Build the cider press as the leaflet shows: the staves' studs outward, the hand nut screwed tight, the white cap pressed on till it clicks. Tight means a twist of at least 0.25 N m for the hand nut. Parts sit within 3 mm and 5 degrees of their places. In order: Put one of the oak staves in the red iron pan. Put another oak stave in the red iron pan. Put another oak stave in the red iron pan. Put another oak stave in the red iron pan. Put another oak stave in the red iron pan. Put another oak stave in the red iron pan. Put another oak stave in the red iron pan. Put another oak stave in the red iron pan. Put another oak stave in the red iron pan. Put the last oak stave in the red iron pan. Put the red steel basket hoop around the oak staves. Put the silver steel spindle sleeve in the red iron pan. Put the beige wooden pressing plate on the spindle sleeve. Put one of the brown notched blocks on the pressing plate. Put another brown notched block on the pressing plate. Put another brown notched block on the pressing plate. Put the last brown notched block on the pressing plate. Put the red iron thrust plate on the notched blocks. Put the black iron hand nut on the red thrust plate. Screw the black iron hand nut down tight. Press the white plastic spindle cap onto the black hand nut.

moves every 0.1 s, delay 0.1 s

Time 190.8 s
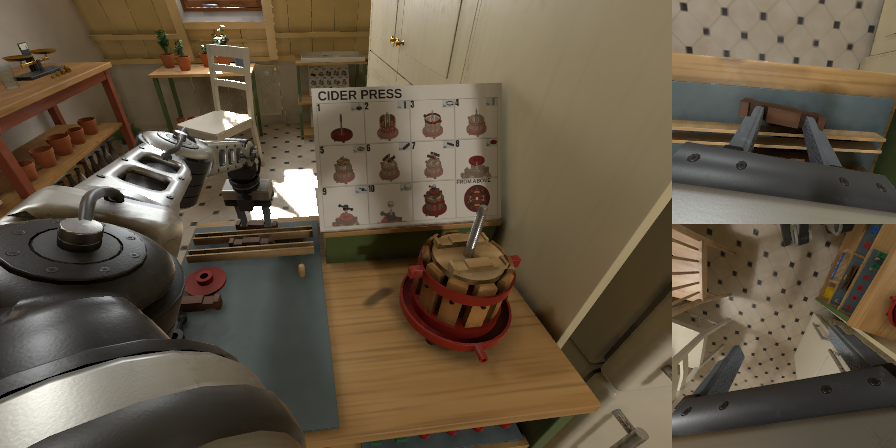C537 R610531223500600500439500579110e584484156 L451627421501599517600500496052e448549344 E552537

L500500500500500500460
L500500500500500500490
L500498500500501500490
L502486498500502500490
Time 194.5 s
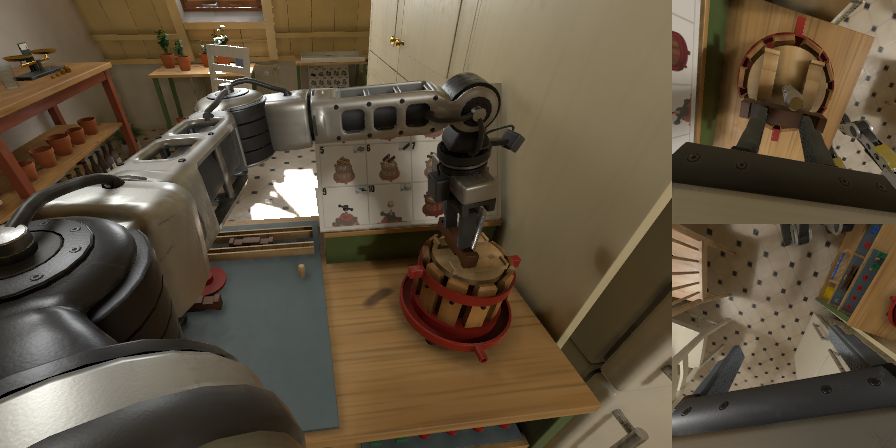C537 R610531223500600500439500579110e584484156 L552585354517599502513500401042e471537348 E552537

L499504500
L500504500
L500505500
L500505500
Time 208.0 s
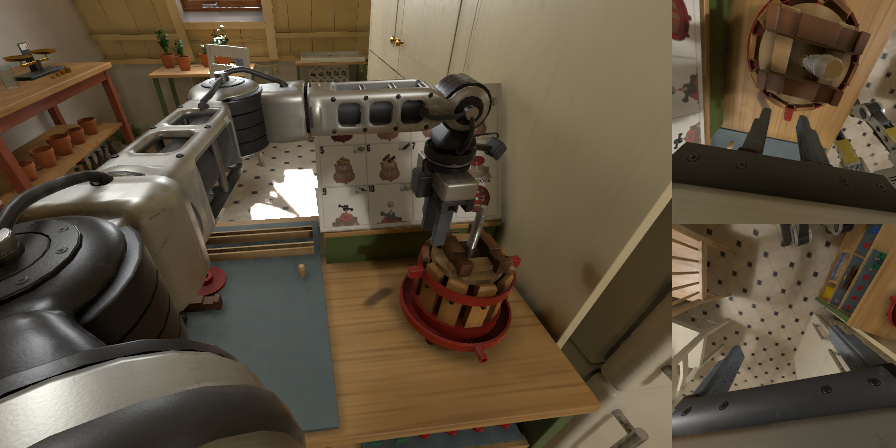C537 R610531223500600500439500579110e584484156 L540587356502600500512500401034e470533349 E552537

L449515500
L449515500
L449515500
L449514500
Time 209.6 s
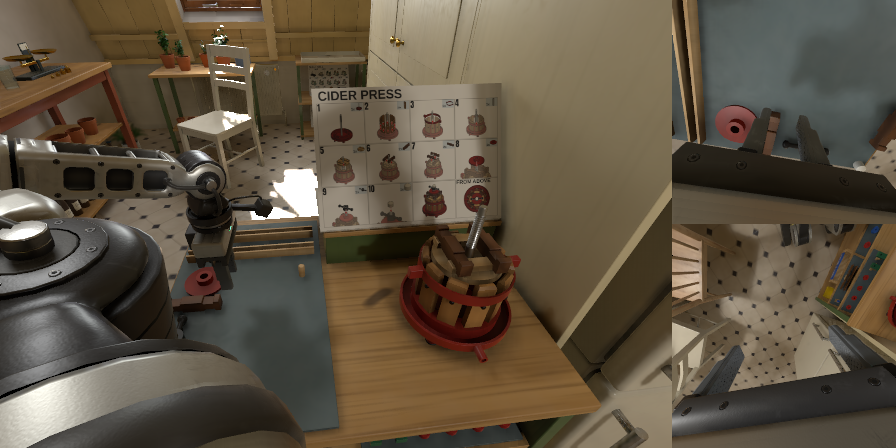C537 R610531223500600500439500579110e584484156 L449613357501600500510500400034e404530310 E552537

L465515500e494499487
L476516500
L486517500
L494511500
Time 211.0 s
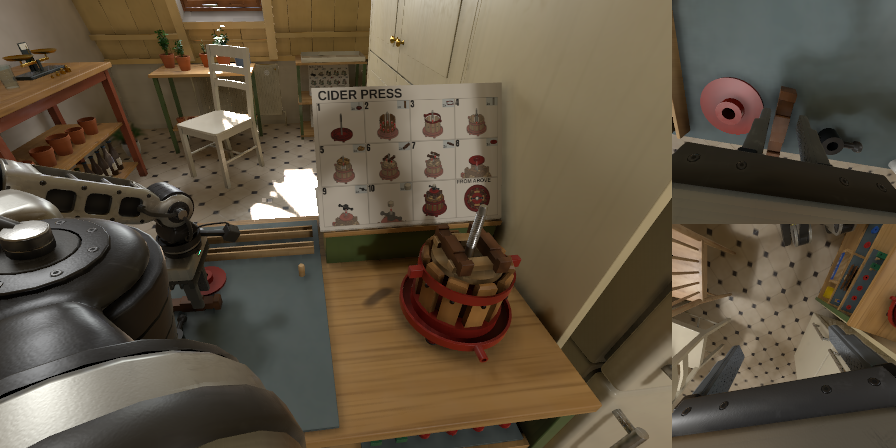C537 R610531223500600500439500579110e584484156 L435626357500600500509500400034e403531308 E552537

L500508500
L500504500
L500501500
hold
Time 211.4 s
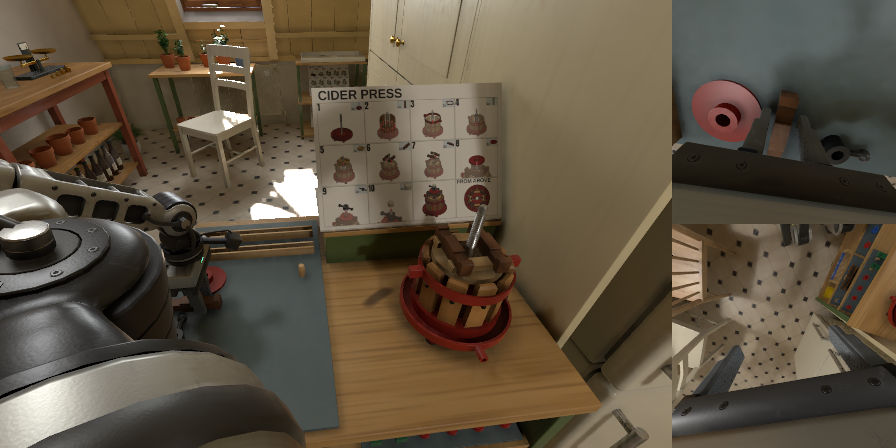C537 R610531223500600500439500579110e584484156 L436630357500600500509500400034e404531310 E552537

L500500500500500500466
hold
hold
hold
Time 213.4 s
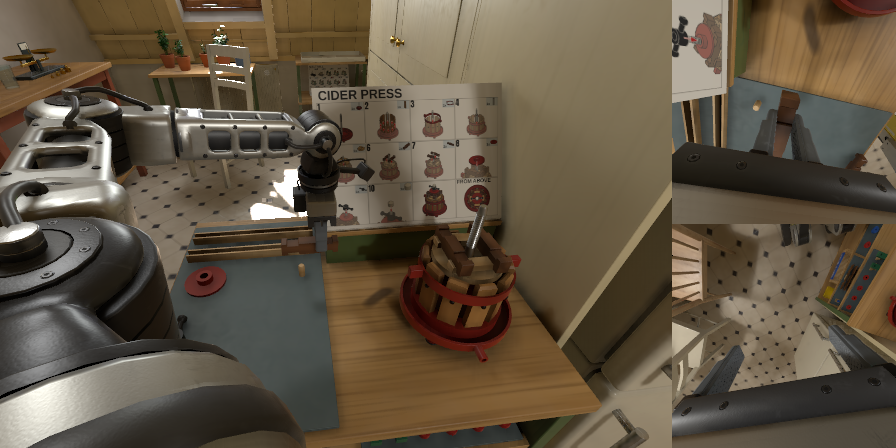C537 R610531223501600500439500579110e584484156 L498601369500600499511499401019e431536338 E552537

L546488519500499499500e543497519
L547489520
L547488519
L547487516501500500500
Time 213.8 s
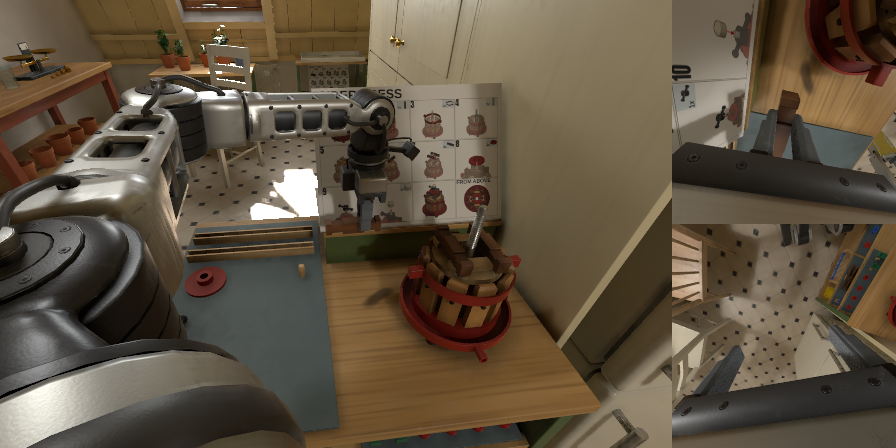C537 R610531223500600500439500579110e584484156 L519595378500600499512499401019e451535346 E552537

L548485509
L547482501501499500500
L545479491
L542476482
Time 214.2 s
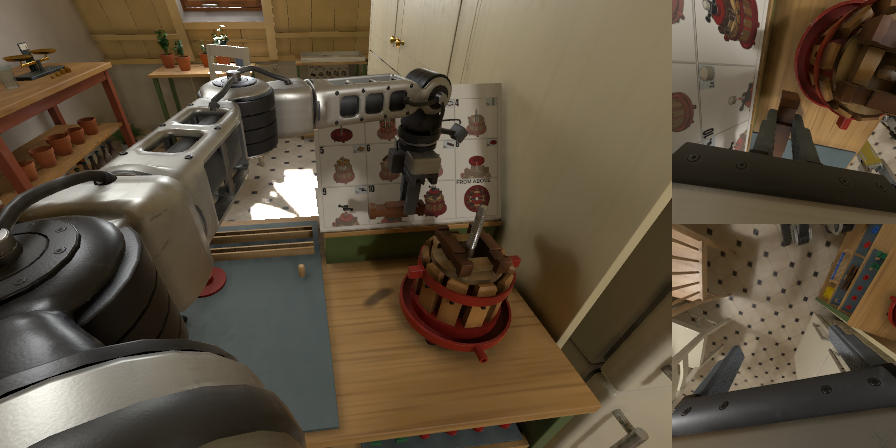C537 R610531223501600500439500579110e584484156 L540588380500600499513499401019e473533348 E552537

L538477476
L536479474500499500500
L533485474
L530493477
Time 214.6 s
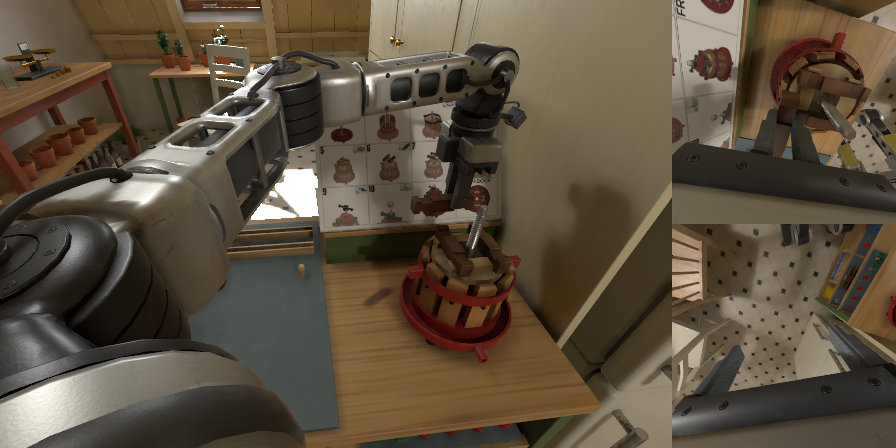C537 R610531223501600500439500579110e584484156 L557578370500600500513500401019e488529346 E552537

L522505484e518499494
L511516493e508502497
L503516499e503506500
L501508500e499504500
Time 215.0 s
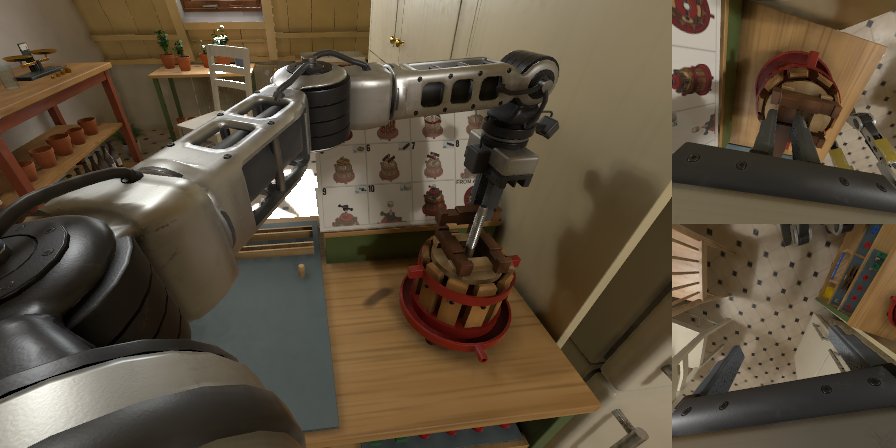C537 R610531223500600500439500579110e584484156 L564581364500600500514500401019e495528343 E552537

hold
hold
hold
L499501500
L499502500
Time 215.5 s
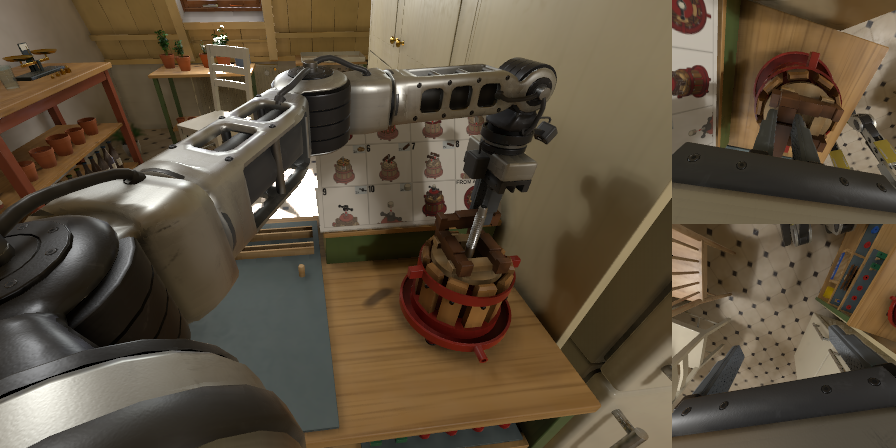C537 R610531223500600500439500579110e584484156 L565583364500600500513500401019e495530343 E552537

L500504500
L500504500500501500500
L500504500
L500504500
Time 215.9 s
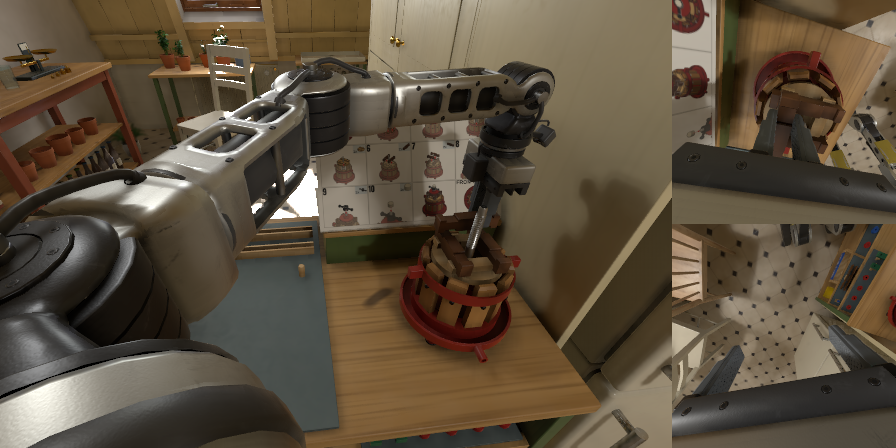C537 R610531223500600500439500579110e584484156 L565584364500600500513500401019e495530344 E552537

L500505500
L500505500
L500504500
L500504500
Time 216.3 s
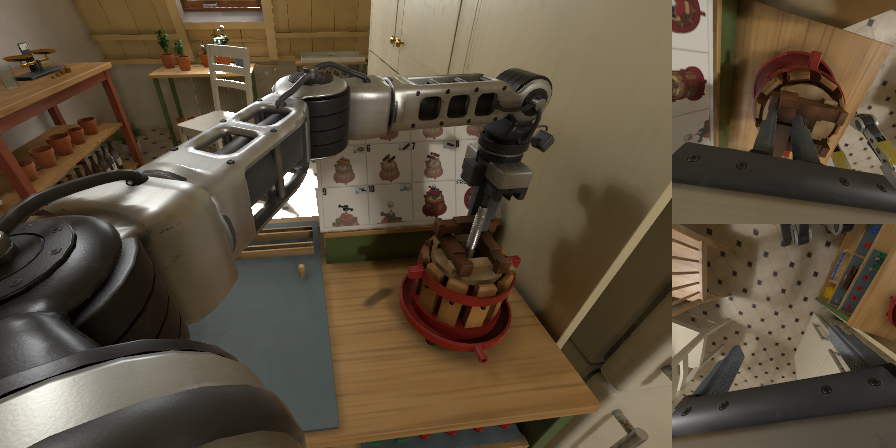C537 R610531223500600500439500579110e584484156 L565586364500600500513500401019e495531344 E552537

L500505500
L500505500
L500503500
hold
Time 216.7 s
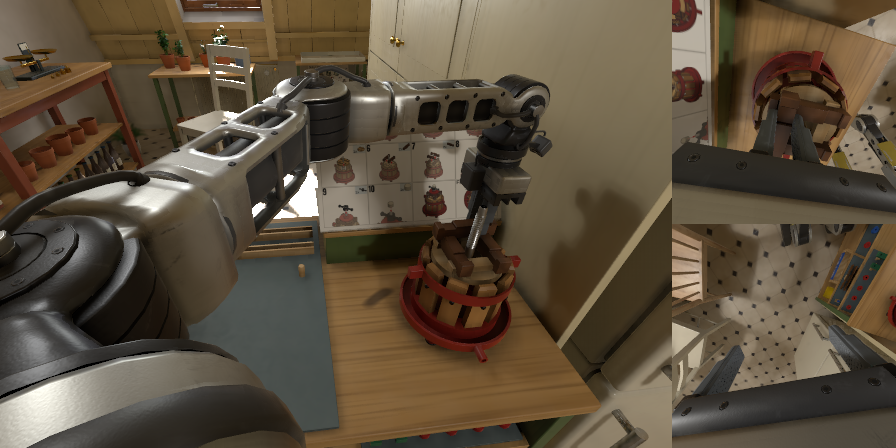C537 R610531223500600500439500579110e584484156 L565588364500600500513500401019e495532344 E552537

hold
L500500500500500500515
L500500500500500500507
hold
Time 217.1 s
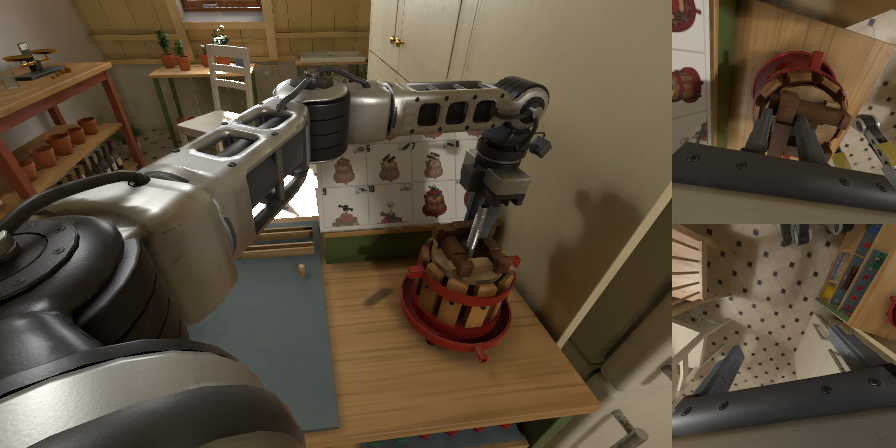C537 R610531223500600500439500579110e584484156 L565588364500600500513500401034e495532344 E552537

hold
L500498500
L500487500
L500474500500502500500
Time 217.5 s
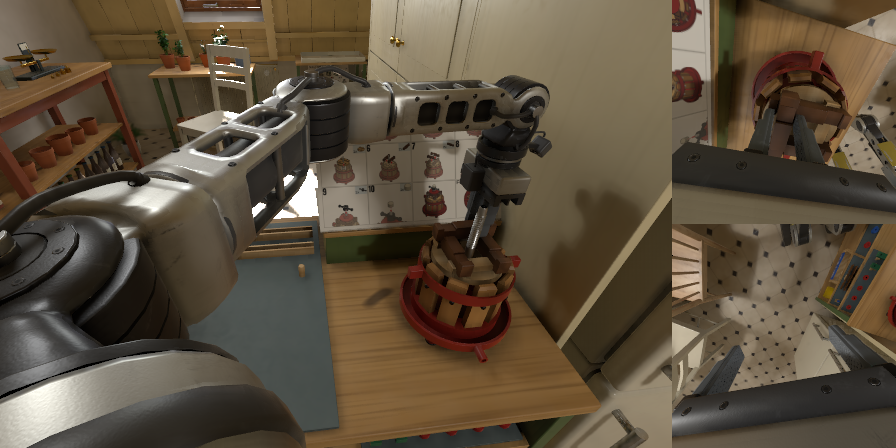C537 R610531223500600500439500579110e584484156 L565588364500600500513500401026e495532344 E552537

L500463500501511498500
L500457499502521496500
L496453497501528494500
L491452493501531493500
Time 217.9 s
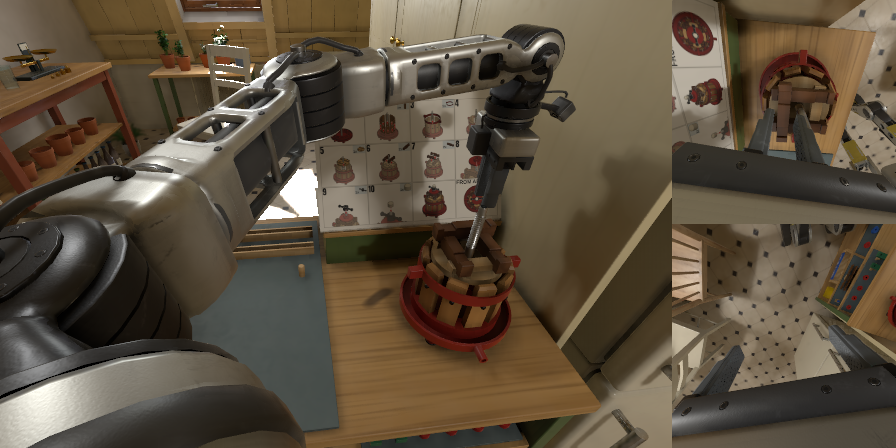C537 R610531223500600500439500579110e584484156 L564570363504600501490501401026e494526344 E552537

L480460486500531493500
L470473479499531494511
L463491476498531494500
L460508473497531494500
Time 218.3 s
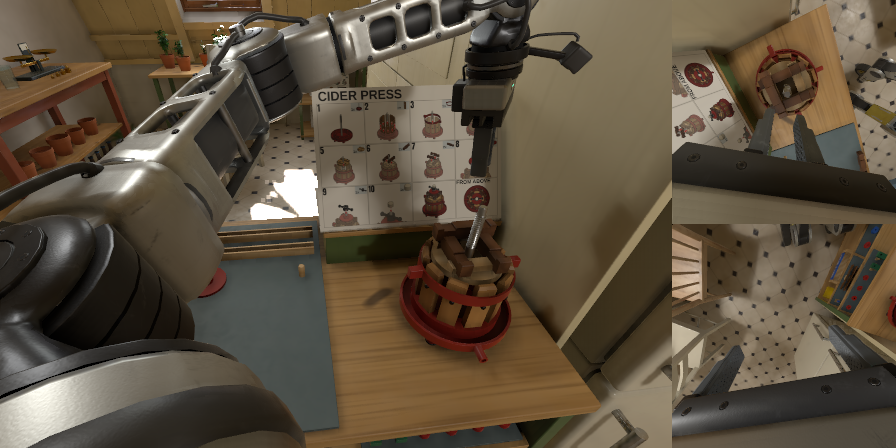C537 R610531223500600500439500579110e584484156 L554555356515599496445505417037e480521347 E552537

L460520472496531494500
L462525473496532495500
L462528474495532496500
L462529474494531496500
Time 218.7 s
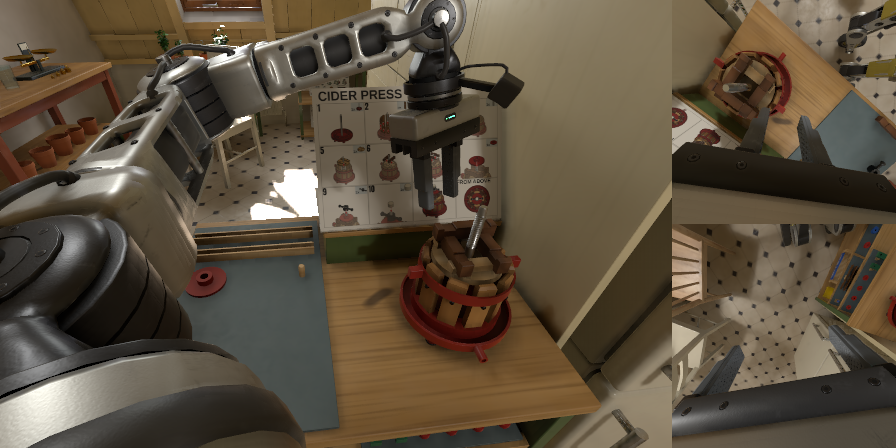C537 R610531223500600500439500579110e584484156 L537564345519597483413509452037e459528348 E552537

L461529473493531497500
L461528473493531498500
L461528474493531498500
L460528475493531499500
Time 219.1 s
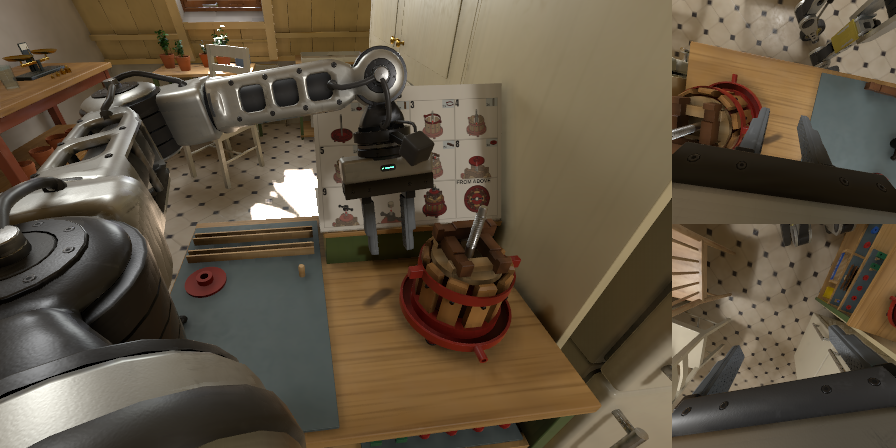C537 R610531223500600500439500579110e584484156 L519576333511594467401511497037e443534344 E552537

L459528475493531500500
L459527475492531501500
L459527476493531502500
L459527477493531502500
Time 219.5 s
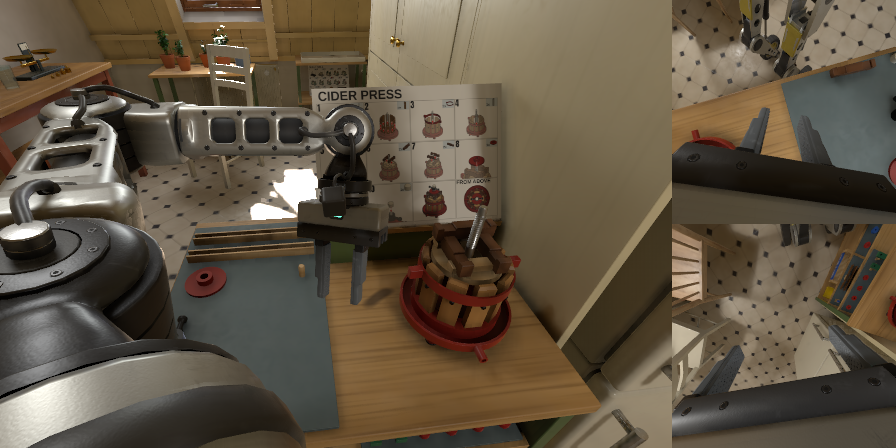C537 R610531223500600500439500579110e584484156 L501588322493589455410513542037e434536340 E552537

L459527477493531503500
L458526478494531504500
L458526478495530504500
L459527479496530505500
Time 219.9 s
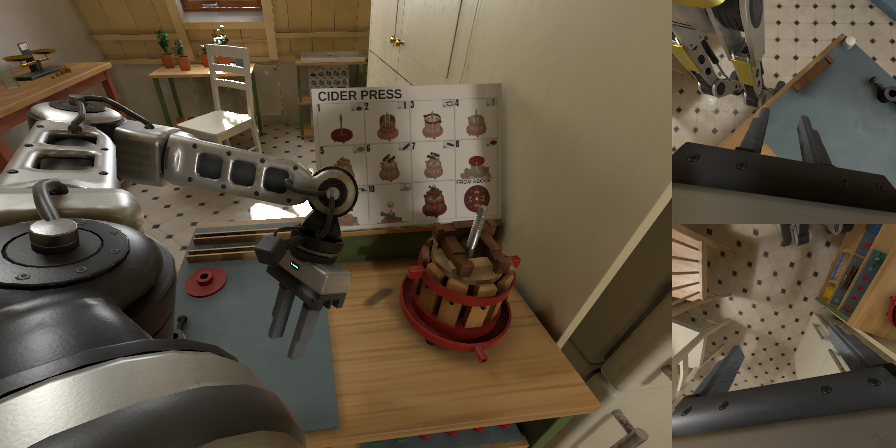C537 R610531223500600500439500579110e584484156 L482601312467584457438515577037e430537338 E552537

L460526480496530505500
L463524482497528505500
L468523485498525505500e511507507
L474522488498521505500e514510507
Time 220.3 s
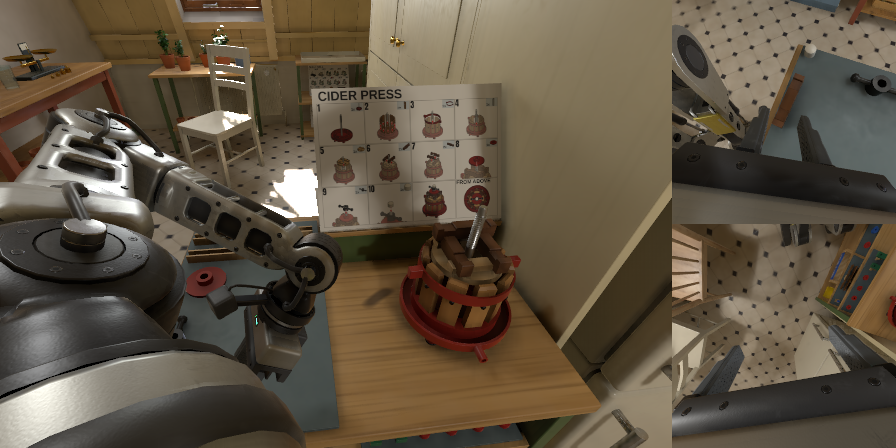C537 R610531223500600500439500579110e584484156 L465612303444578472476517596037e431540338 E552537

L482521493499515503500
L489520495500508502500
L496512498500503501500
L499503499500501500500
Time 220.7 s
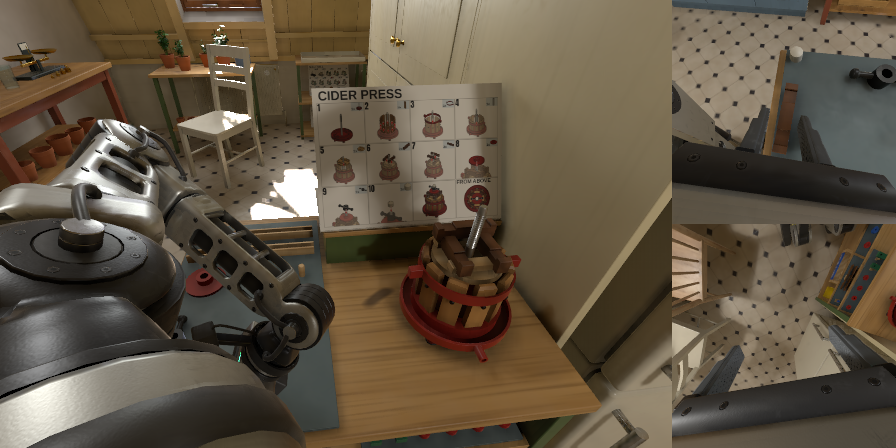C537 R610531223500600500439500579110e584484156 L458621301437575483494517598037e437544340 E552537

hold
L500500500
L500502500
L500508501
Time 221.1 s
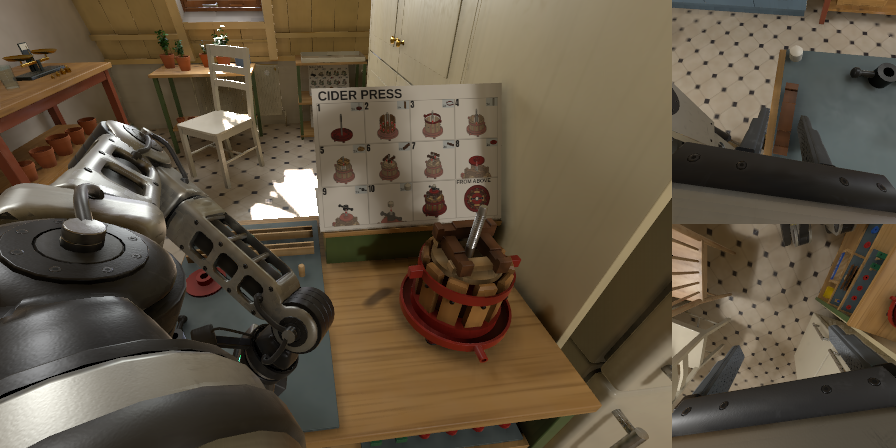C537 R610531223500600500439500579110e584484156 L458621300437576483495517598037e437545341 E552537

L500513501
L500515501
L500515500
L500512500
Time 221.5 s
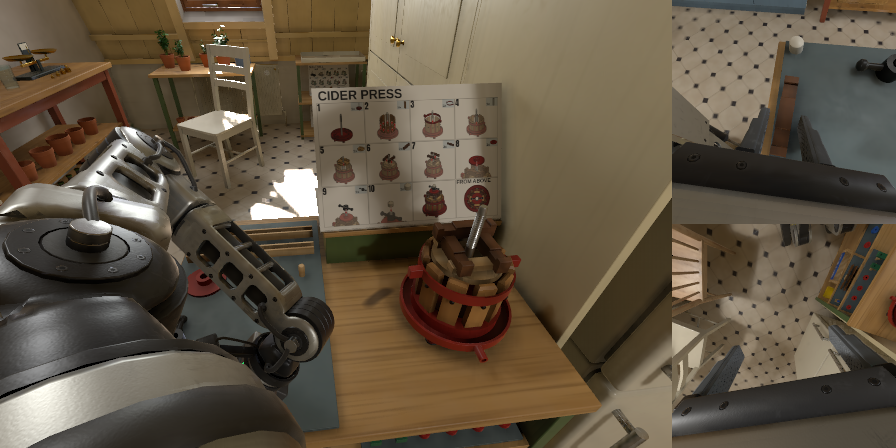C537 R610531223500600500439500579110e584484156 L457627301437575483495518598037e439547341 E552537

L501508500
L500504500
L500502500500500500463
hold
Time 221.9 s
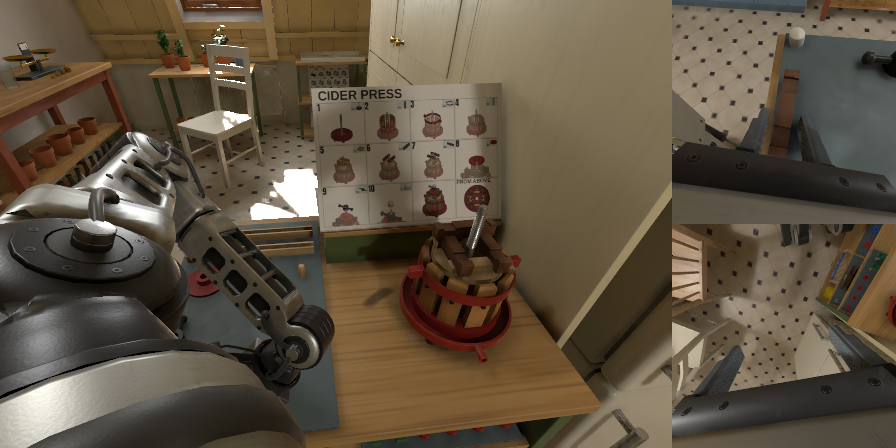C537 R610531223500600500439500579110e584484156 L457630301437575483495518598036e441549341 E552537

hold
hold
L501497500500499500500
L503486501500495500500
L507474502501489500500
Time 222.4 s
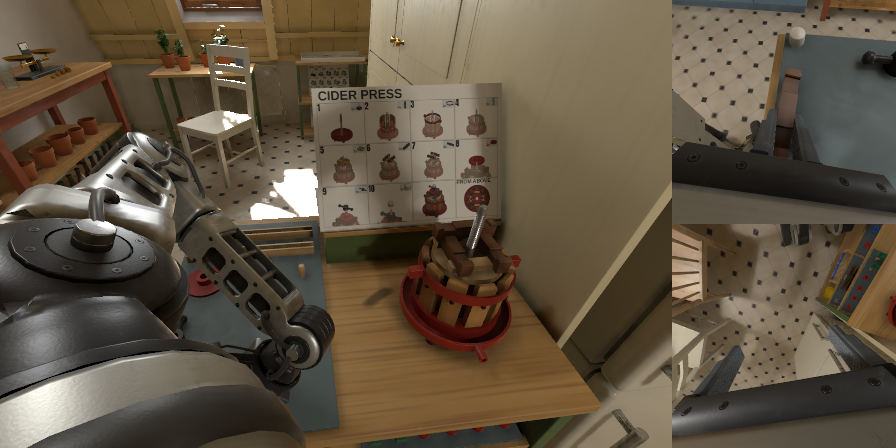C537 R610531223500600500439500579110e584484156 L458630301437575483494518598019e441549341 E552537

L517471504501480501500
L527474508501471501500
L533478511502467501500
L536480512502466501500
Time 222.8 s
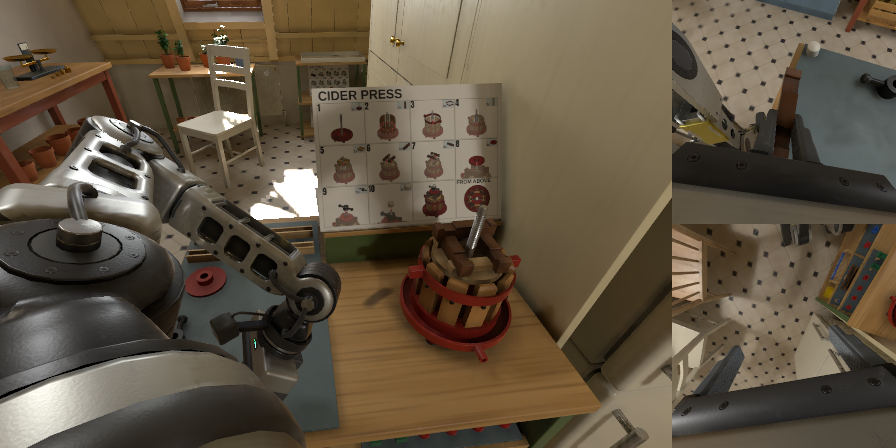C537 R610531223500600500439500579110e584484156 L465618303444576466466516593019e435542340 E552537

L538481513501466501500
L538481514501466501500
L538482514501466501500
L539482514501467501500
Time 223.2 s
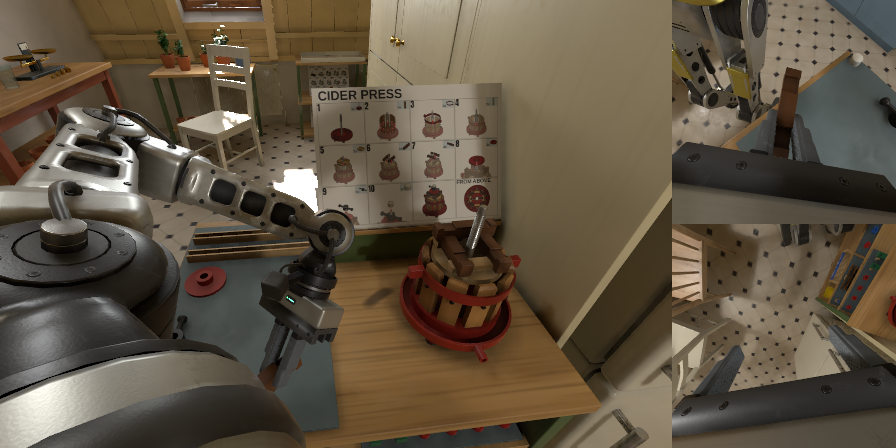C537 R610531223500600500439500579110e584484156 L482609308467576444423513563019e433540339 E552537

L539482515501467502500
L538481516501467502500
L538481516500466501500
L539482517500466501500
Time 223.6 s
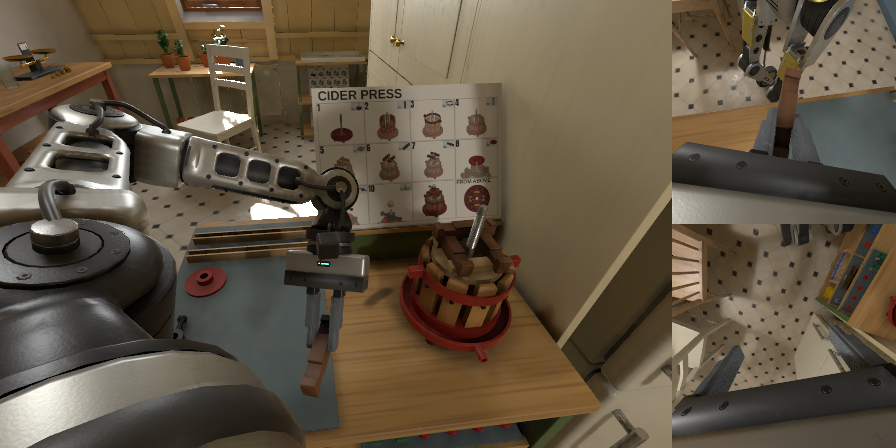C537 R610531223500600500439500579110e584484156 L499601315496577436402509517019e433538339 E552537

L539482518500467501500
L539481518500467501500
L538481518499466502500
L538481519499466501500
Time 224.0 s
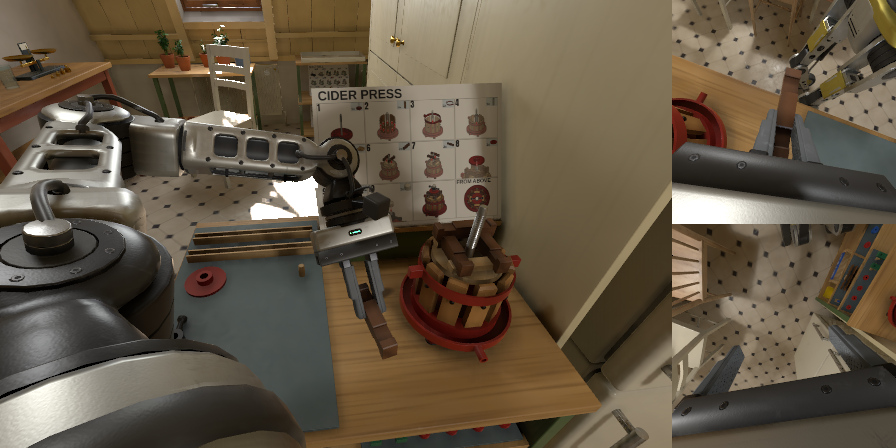C537 R610531223500600500439500579110e584484156 L517592323527577442406507466019e433537339 E552537

L537482520499466501500
L537481520499467501500e506496504
Re501499499 L537481520499467501500e510495505
L536482521499466501500e512496508
